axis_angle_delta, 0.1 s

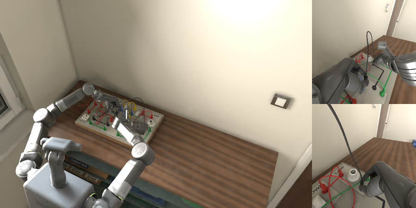R 685 -109 907, 58 7 -81, 21 -98 6, 2, tips 13 34 125, 16 56 126, 7 46 63, -11 43 56, -22 42 51. L 637 64 999, -32 -52 -79, -84 55 -2, 0, tips 16 -37 124, 16 -59 125, 7 -45 63, -10 -43 56, -22 -42 51. Base. Camera -317 -672 2364, 61 29 -74, 45 -89 2

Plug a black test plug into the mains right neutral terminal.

right position: 0.0 0.0 -1.3; rotation: -0.01 0.01 1.00 6.5; gripper: 0.0; thumb: 0.3 1.6 -0.5; index: 0.3 -1.5 -0.6; middle: 0.0 0.0 0.0; ring: 0.0 0.0 0.0; little: 0.0 0.0 0.0
left position: 0.0 0.0 0.0; thumb: 0.3 -2.5 -1.1; index: 0.5 2.5 -1.1; middle: 0.0 0.0 0.0; ring: 0.0 0.1 0.0; little: 0.1 0.0 0.1
base: 0.0 0.0 0.0
